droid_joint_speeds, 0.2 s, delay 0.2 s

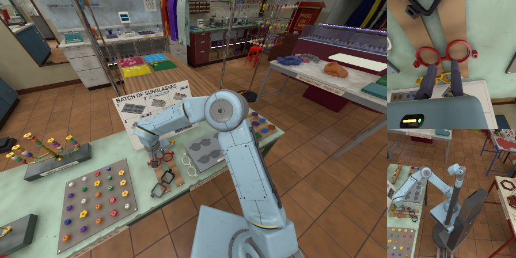R joints -33 46 46 97 -57 64 32, 310 475 48, 0 1 -100, -70 71 0, 29. Torso joints 450. Base. Head 15 46. Camera 18 205 613, 67 18 -72, 26 -97 0

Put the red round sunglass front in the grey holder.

[-0.03, 0.09, -0.07, 0.04, -0.04, -0.14, 0.12, 0.59, 0.000, 0.000, 0.000, 0.00, 0.00, 0.00]
